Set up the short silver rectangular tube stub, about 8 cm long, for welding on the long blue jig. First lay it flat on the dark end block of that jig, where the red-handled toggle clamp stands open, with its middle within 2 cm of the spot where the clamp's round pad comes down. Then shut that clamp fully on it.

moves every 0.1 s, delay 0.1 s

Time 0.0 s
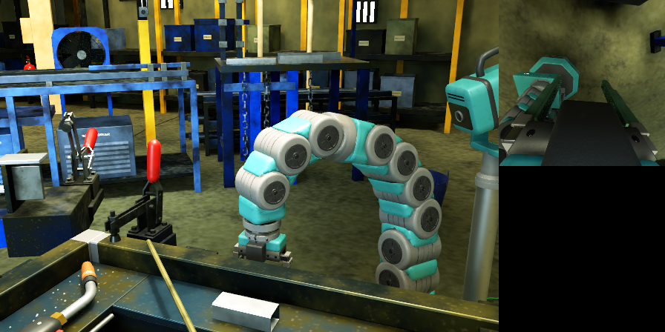C516 R504631452500600500408500538080e556558481

hold
R500497500
R500491500e500491500
R500483500e500482500
R500477500e500478500
R500474500e500478500
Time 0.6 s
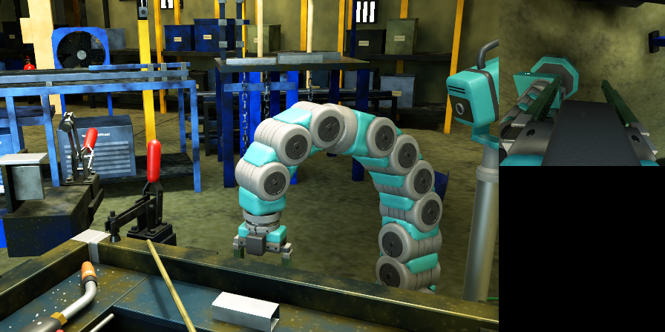C516 R504622451500600500408500538080e556552481

R500475500e500479500
R500480500e500480500
R500481500e500480500
R500480501e500480500
R500484501e500481500
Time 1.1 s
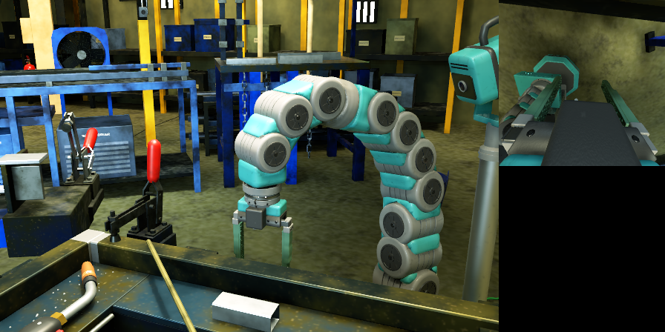C516 R504612452500600500408500538080e556541481

R500492500e499487500
hold
hold
hold
hold
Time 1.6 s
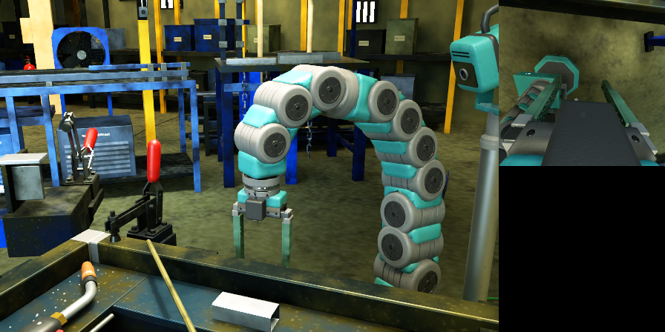C516 R504610452500600500408500538080e556537481

R500494499499502502477
R500487498498506503500
R500480497496509505500
R500474495495512507500
R500469495495514508500
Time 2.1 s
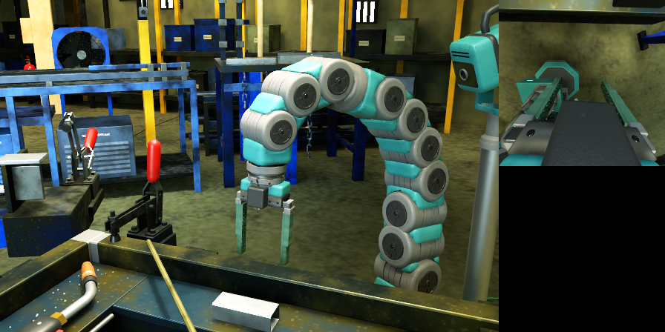C516 R504600450490599495415494553064e562535482

R500468495495515509500
R500469494494516509500
R500470491494516509500
R498475487494516509500
R497480482494516508500
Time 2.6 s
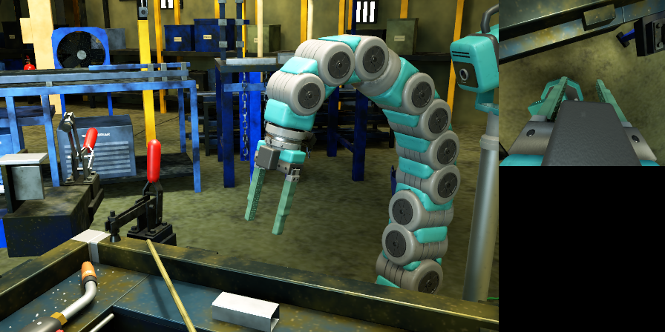C516 R504585445473596490434489574057e574532479

R496485478494516508500
R495489475494516508500
R495493472494516508500
R494496470494516508500
R494497469494516508500
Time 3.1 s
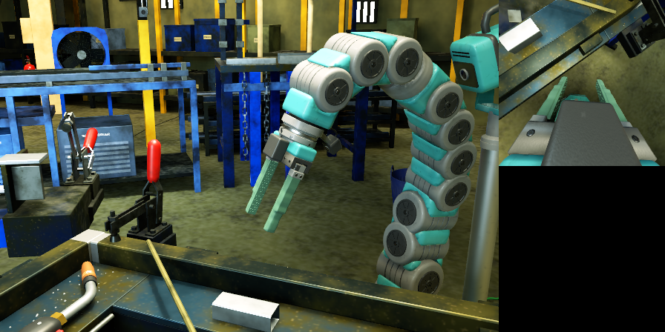C516 R502580431456590492462490592057e582534466

R494497468494516508500
R495498468494516508500
R495497469494516509500
R494496470494516509500
R494497470494516508500
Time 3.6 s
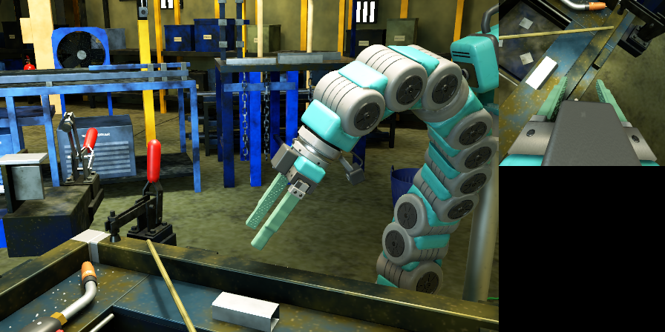C516 R499578412440580501497497600057e587540448

R494498470494516508500
R495497470494516508500
R496498472494515507500
R495497474494513507500
R496498481496510505500
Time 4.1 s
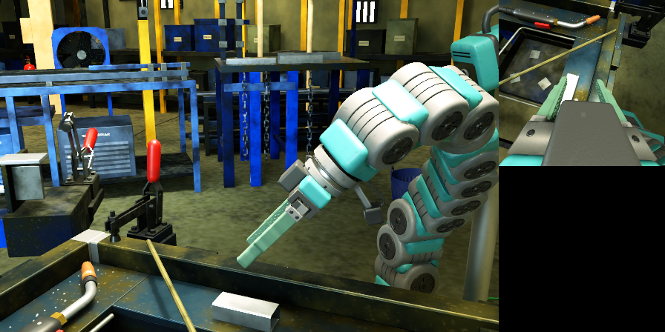C516 R497577397432572511523507597057e583548431

R498498488497506503500
R498498494498503502500
hold
hold
hold
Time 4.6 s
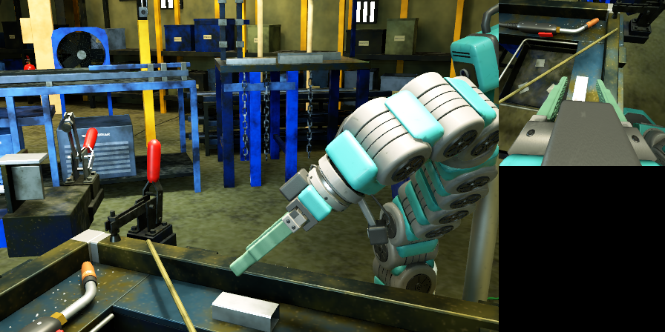C516 R497576393430570514529510595057e580550427

hold
hold
R499499502
hold
R499499503
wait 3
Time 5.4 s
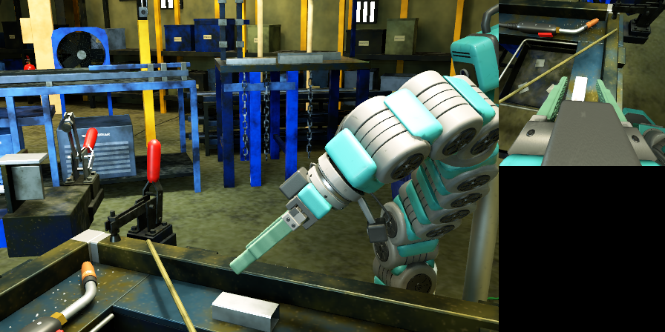C516 R497576394430570514529510595057e580550428

R499505500501501500500
R498512498502503499500
R498518497503504499500
R498521497503505499500
R500519497503504499500
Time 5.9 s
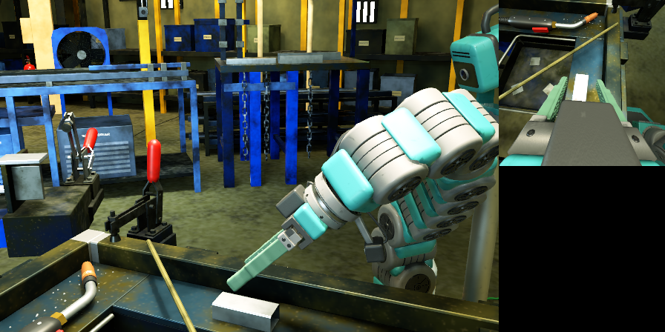C516 R496584392432570521535506594057e578554423

R499517499502502499500
R499515500502501499500
R500515501502501499500
R500515501502501499500
R500512502502501499500
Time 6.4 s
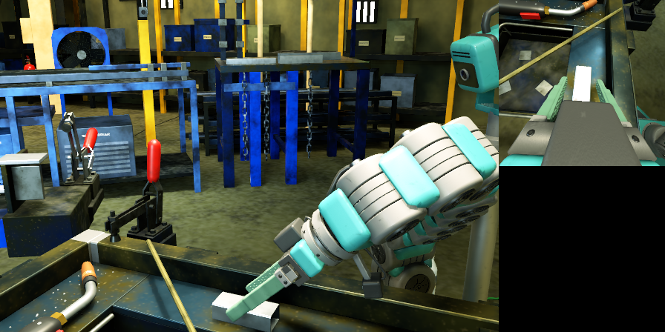C516 R496594392434570526538501593057e578559420

R499507502
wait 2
R500499501500500500460
R500499501500500500460
R500499501500500500460
hold
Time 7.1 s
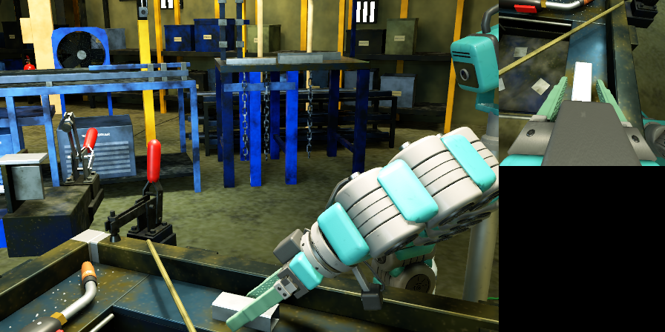C516 R496595392434570527538500593057e578559419

hold
R499499501499500499460
R499499501499500499461
R499499502500500500500
hold
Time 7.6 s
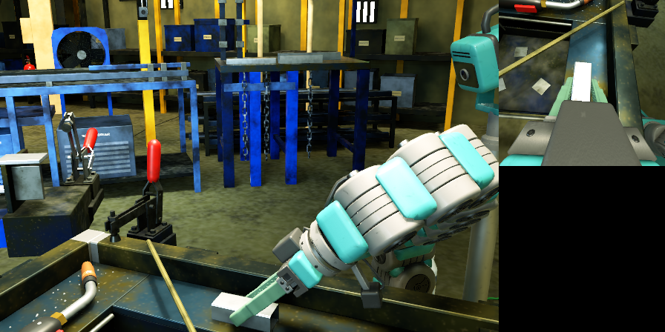C516 R496595392435571527538500593034e577559419

R500500501
hold
hold
R500491501498499500500
R500481501496498501500
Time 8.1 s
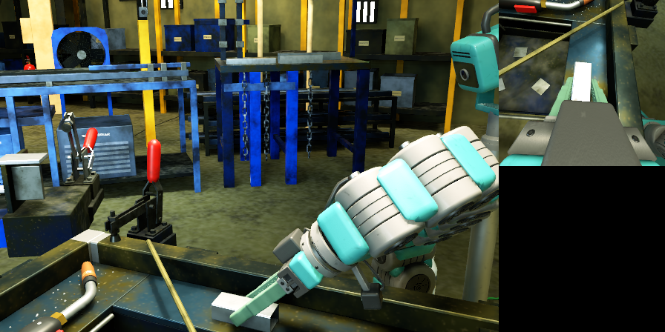C516 R496594392434571526537501593034e578559420

R499471501494496502500
R499465502493495503500
R499463507492495503500
R498466515493495503500
R495475529496496502500e518487521
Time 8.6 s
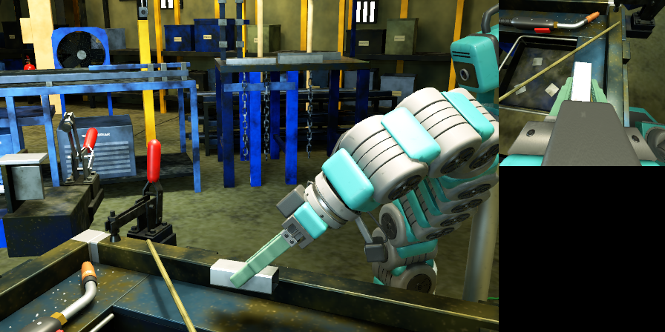C516 R496578394430570513530513595034e581549429

R493485542498497501500e521491523
R493493550500497501500
R493498554502498500500
R493499555502499500500
R492499554502499500500
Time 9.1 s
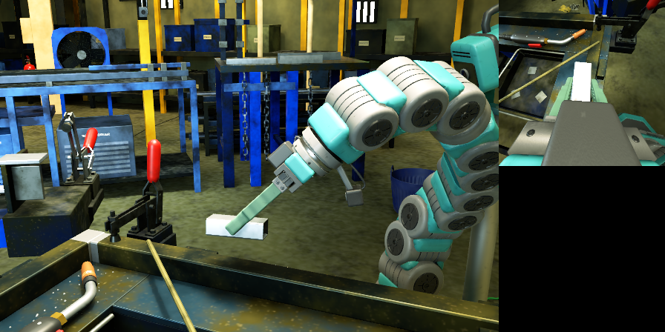C516 R492572418429570506523515596034e591544444

R493499554502498500500
R491500555502498500500e505494525
R490500555503499499500e503497517
R488499554503499500500e499497514
R484500552502498500500e494497515
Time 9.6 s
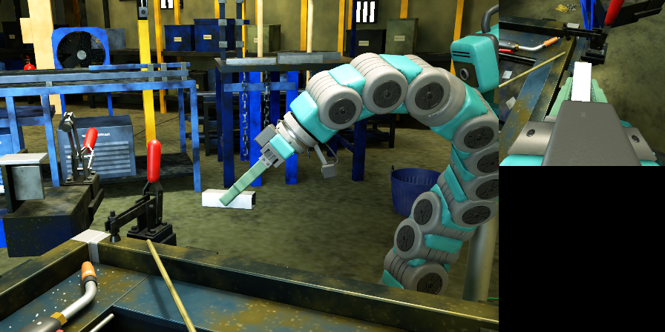C516 R487572450429570505519512597034e593541458

R481502552502498500500e488495518
R477502550503498500500e482494518
R473501548503497500500e477493522
R468501545503496500500
R464503542503496500500
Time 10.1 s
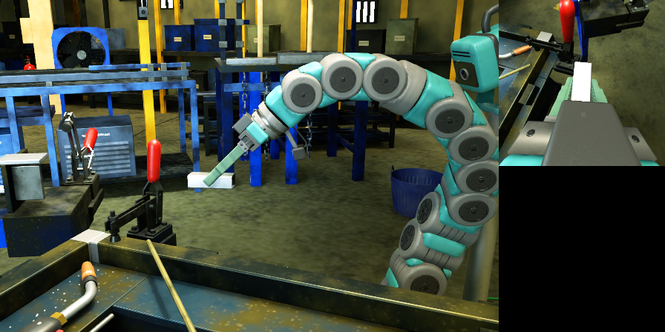C516 R474573476429571502512509599034e582537471

R459504538502496501500
R457503535502496501500
R454504531503496501500
R451505527503496501500
R449505522503495501500
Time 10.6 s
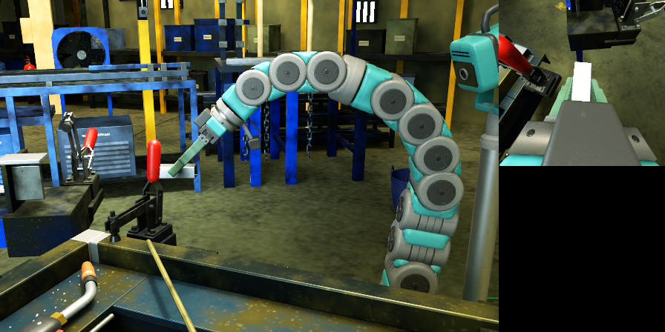C516 R453575492430571499504506600034e559535488

R448505519502495501500
R447505516502495502500
R448506515502495502500
R451504512502496502500
R455504511502496501500
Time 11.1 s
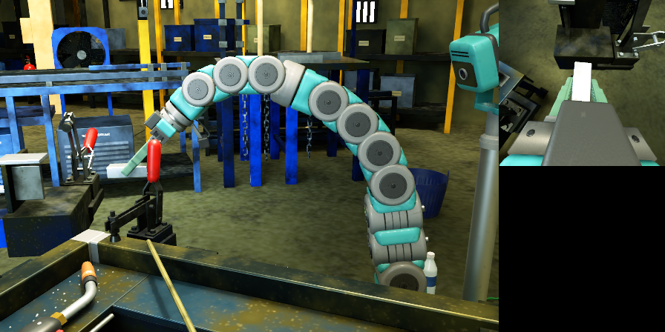C516 R425578502430571494494502600034e531541499

R465504509502497501500
R476502506501498502500
R489500501
hold
hold
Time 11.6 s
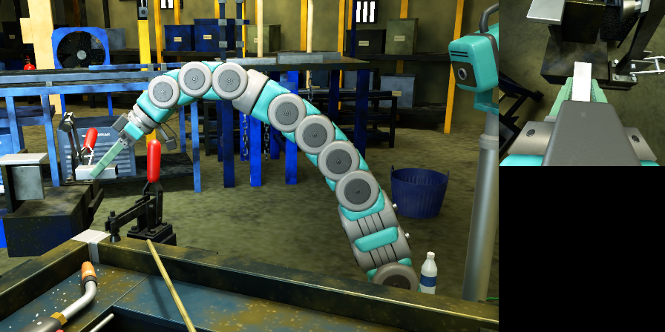C516 R411580505430571493490500600034e519546502

hold
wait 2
R501498499
hold
R501499499
hold
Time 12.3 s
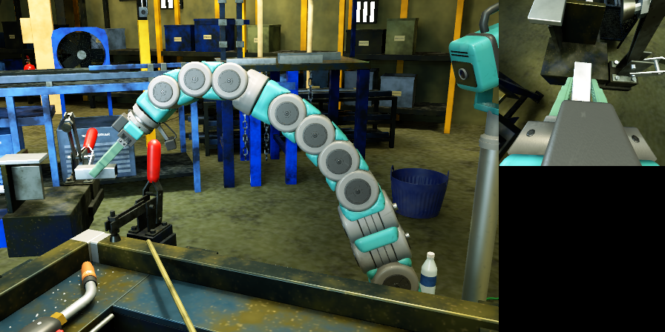C516 R412579505430571493490500600034e519546502

R501499499
hold
R497500499
R489503499
R480507498
R473510497
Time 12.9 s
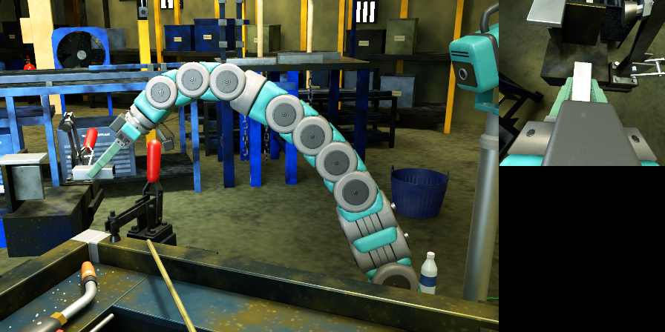C516 R408580505430571493490500600034e514548501

R473508496501500502500
R476509496
R482509497
R490508499
R495509499
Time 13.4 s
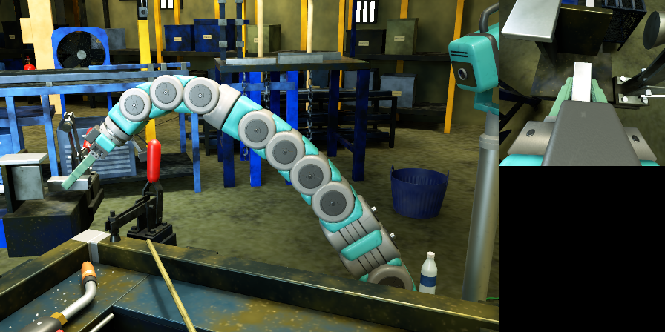C516 R395587503429570493490500600034e503555500

R498510499
R499508500500500500526
R500503500
hold
hold
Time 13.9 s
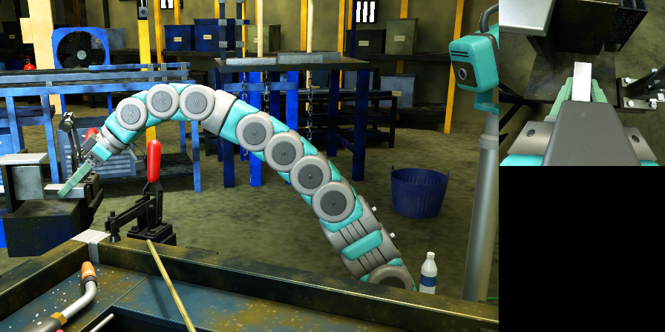C516 R394590503429570493490500600035e503555500

R500501500
hold
hold
hold
hold
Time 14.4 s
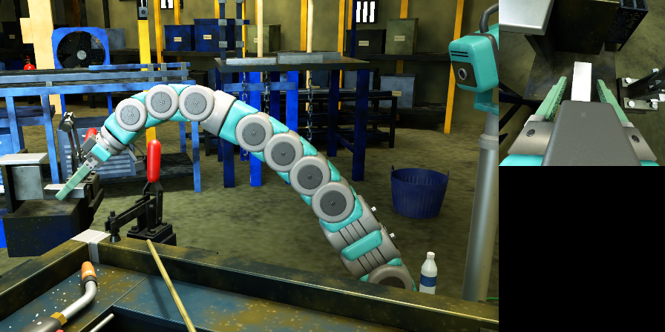C516 R394590503429570493490500600060e502556500

hold
R507494500500500501500
R515488501500500502500
R526479503499500503500
R532473505498500504500
R532474513495501505500
R528475521490502505500
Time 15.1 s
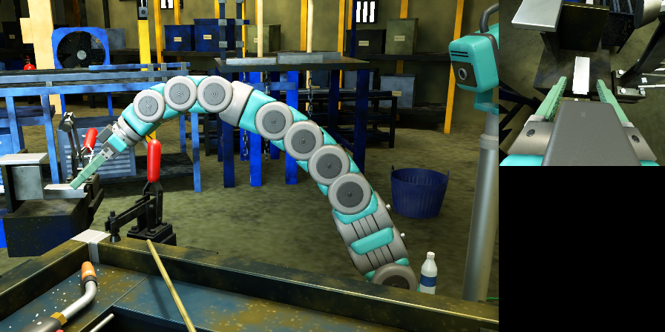C516 R405581505425565492490501600060e519547504

R516486527486503504500
R504492532484503504500
R497498533483503504500
R496499532482504504500e498513531
R496499531482504504500e498514529
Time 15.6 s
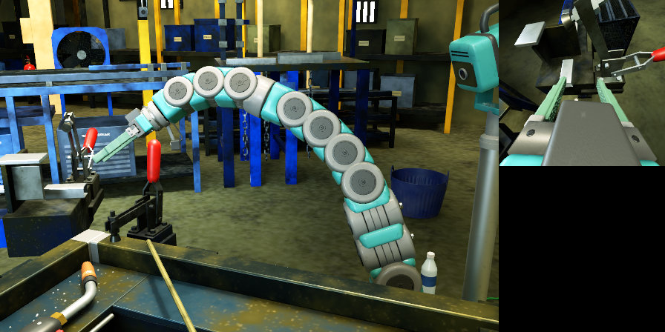C516 R409576523418553478496533594060e524551522

R497498532483504504500e498516529
R497498531483504504500e496518529
R496498531483504504500
R495498531483504504500
R496499532482504504500
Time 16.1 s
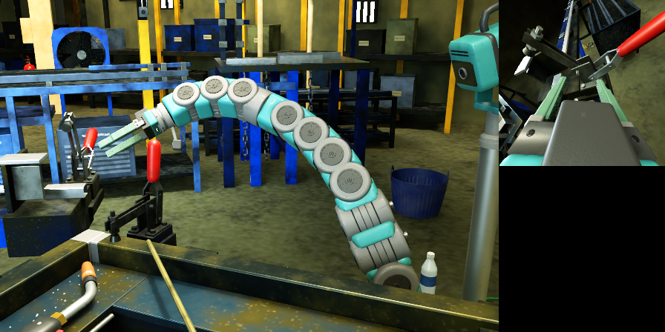C516 R408575539414540469499559581060e522561537

R496497532482504505500
R496498532483504505500
R495498533483505504500e488526517
R495498532482505504500e486527517
R494498532483504505500e482531517
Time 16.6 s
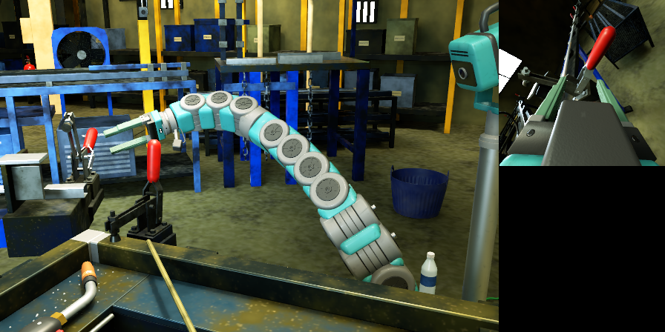C516 R405574558409523465499582557060e515576548

R490498528485504505500
R481499517489503503500
R473501504492502502500
R469502494
R470502490
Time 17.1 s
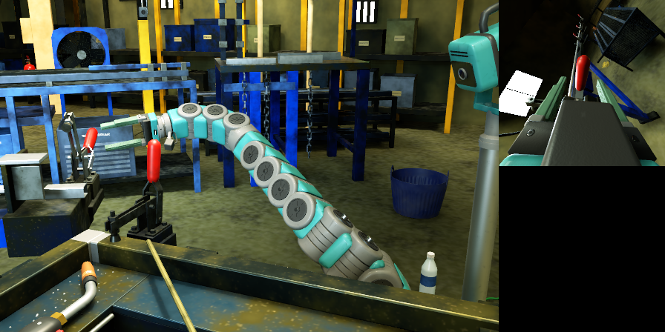C516 R395575568406511466497593537060e502588553

R474501489500500501500
R480502492
R490498495
R498498497
hold
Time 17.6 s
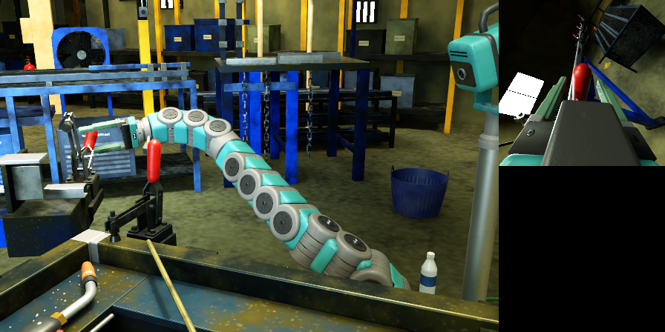C516 R385576564406510466496593537060e495592553

R500500498500500500460
R500499498500500500460
R501499499500500500460
hold
R501499499501500500460
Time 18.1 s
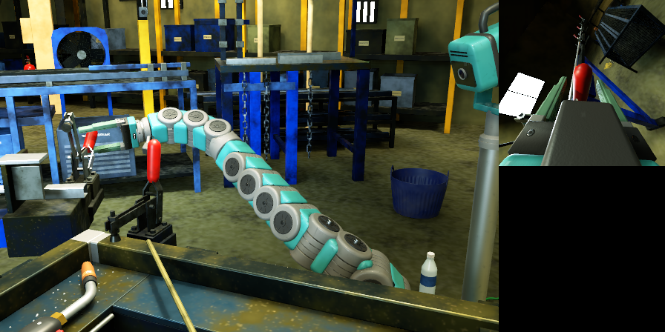C516 R385576564406510466496593537045e495592553

R500499498501500500460
R500499498500500500460
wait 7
R501499498
hold
hold
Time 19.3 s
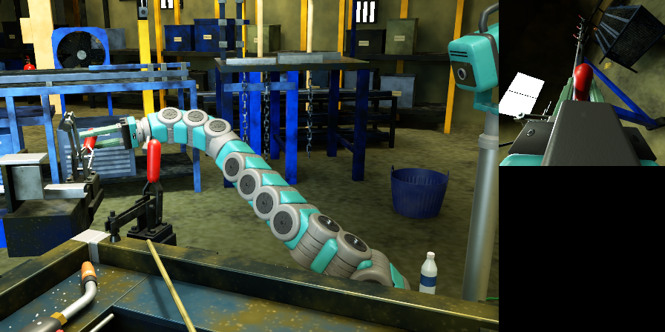C516 R385576564406510466497593537028e495592553

R501495495504500501500
R502491492509500501500
R502487490513500502500
R502485488515500502500
R502484487517500502500
R502485485517500502500
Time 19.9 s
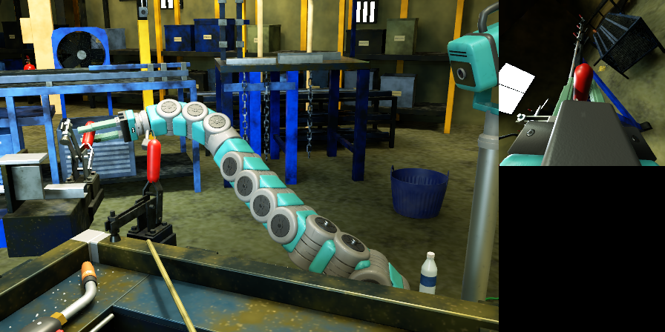C516 R385569560406516470495580559028e493590550

R502486485516500502500
R502487483516499502500
R503488482516499502500
R503489482516499502500
R503491482516499502500
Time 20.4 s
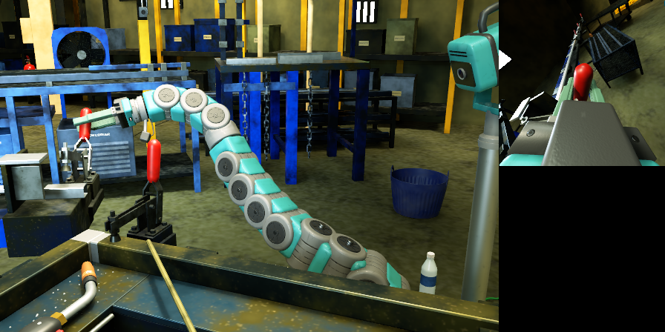C516 R386562554405521476493559580028e490588546

R503491481516499502500
R503493481515499502500
R503494480516498502500
R503495480516498501500
R503496480515499501500
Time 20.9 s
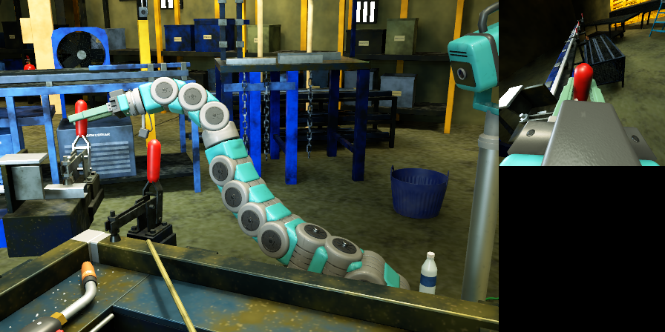C516 R386558545404524484491530595028e486589540

R503497484512499501500
R502499488507499500500
R502499492504499500500
R502499492
hold
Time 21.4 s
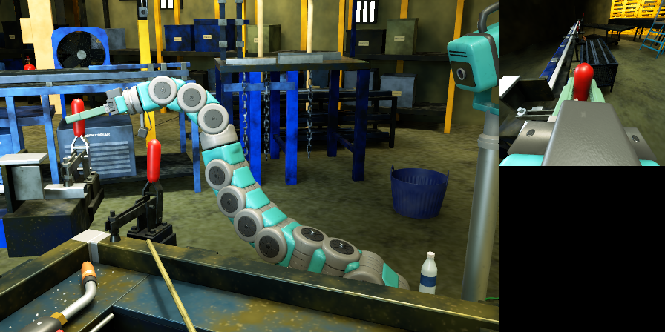C516 R387557541404526487491515598028e485589537

R502499493
R502499492503499500532
hold
hold
hold
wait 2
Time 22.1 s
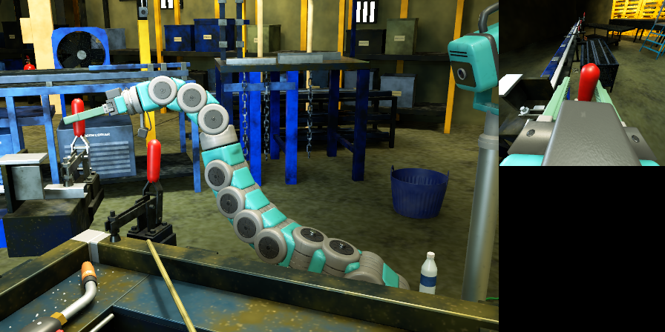C516 R387556538404526487490513599059e484590536

R500500502
R500500502500500500500
R502499501
R507498500
R514496500
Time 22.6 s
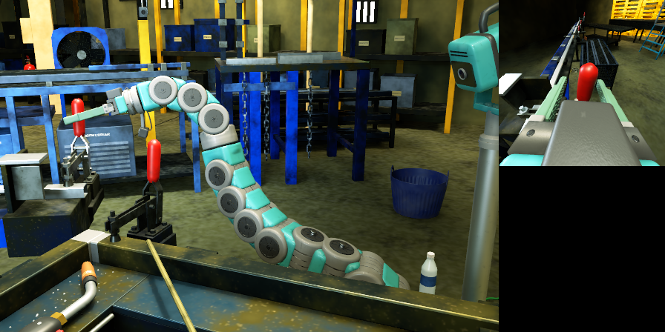C516 R389556539404526487490513599060e485590537

R522494502499500500500
R531490505
R539488506499499500500e520496507
R542487507498499500500e523490499
R540488505498500499500e523487491
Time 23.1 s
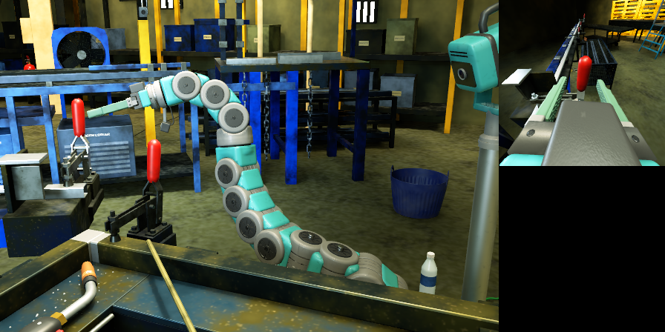C516 R408551543404525486490516598060e494590540

R535489505e521487488
R526493503499500499500e516489488
R518495502e511491491
R510496501e506494495
Re501496498
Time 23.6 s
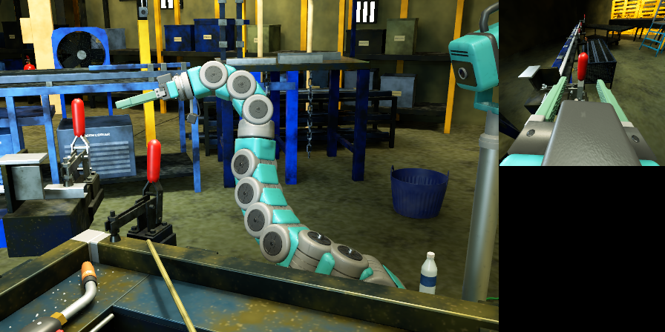C516 R418549545404525486490517598060e502585536

hold
hold
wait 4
R501500499
hold
hold
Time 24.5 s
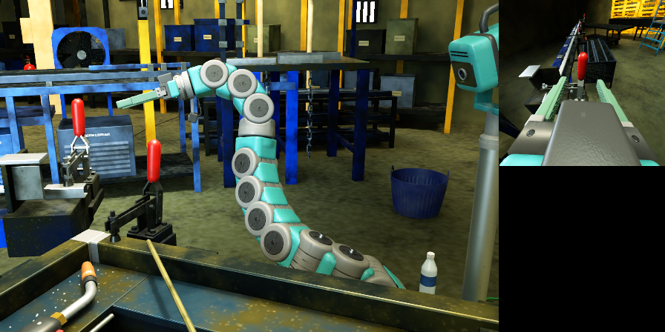C516 R418549545404526486490517598060e502585536

hold
hold
hold
hold
hold
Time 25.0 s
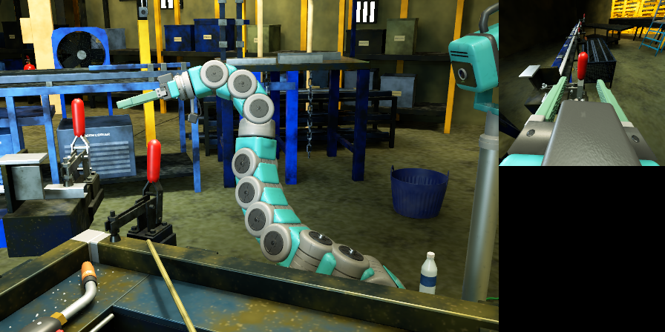C516 R418549545404526486490517598060e502585536

hold
hold
hold
hold
hold
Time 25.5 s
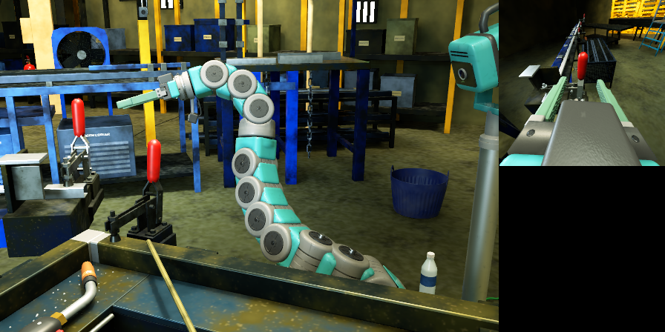C516 R418549545404526486490517598060e502585536

done
